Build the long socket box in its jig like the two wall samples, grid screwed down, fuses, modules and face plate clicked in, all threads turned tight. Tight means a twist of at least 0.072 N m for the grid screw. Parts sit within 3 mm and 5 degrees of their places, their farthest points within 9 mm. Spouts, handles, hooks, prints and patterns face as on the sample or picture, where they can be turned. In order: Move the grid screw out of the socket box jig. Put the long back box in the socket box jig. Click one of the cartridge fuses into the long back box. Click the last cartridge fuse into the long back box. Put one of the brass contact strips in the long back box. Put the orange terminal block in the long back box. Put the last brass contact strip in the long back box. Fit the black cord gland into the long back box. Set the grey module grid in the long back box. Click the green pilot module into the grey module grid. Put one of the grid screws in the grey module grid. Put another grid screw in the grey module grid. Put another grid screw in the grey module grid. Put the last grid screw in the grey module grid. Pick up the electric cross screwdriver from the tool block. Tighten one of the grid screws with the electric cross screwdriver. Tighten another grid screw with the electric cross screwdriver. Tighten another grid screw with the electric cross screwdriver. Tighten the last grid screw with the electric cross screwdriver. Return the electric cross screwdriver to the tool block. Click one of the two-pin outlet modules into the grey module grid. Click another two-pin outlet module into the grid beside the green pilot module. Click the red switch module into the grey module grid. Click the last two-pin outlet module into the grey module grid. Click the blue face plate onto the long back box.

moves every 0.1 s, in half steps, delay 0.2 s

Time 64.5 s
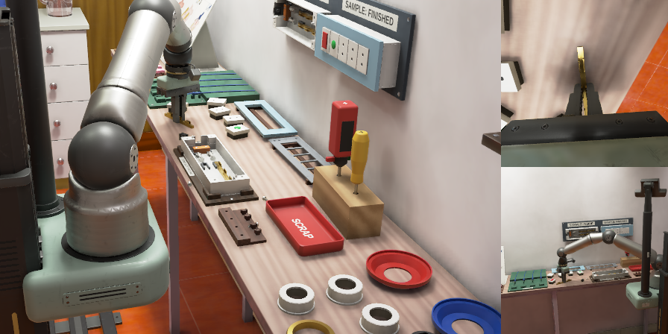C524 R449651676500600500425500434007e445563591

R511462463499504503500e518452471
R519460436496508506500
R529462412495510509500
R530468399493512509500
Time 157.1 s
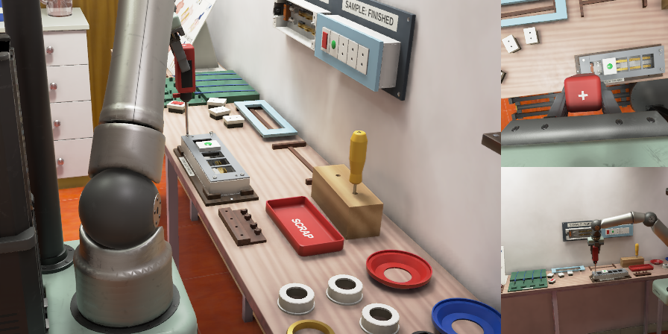C524 R459596617532594509528499404042e454535523

hold
R502520504
hold
hold
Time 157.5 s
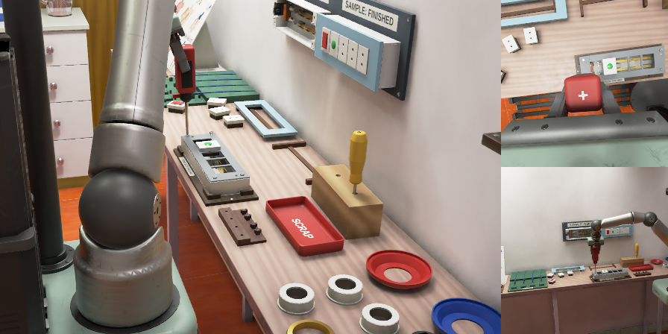C524 R459596617532594509528500404042e455535523

hold
hold
hold
R503520501
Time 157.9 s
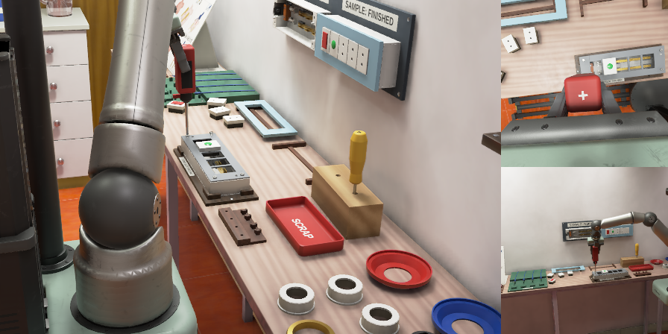C524 R459597617532594509528499404042e455535523

hold
hold
hold
hold
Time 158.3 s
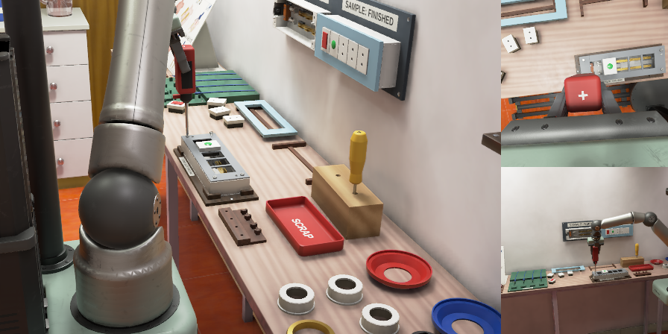C524 R459597617532594509528500404042e455535523

R502520504
hold
hold
hold
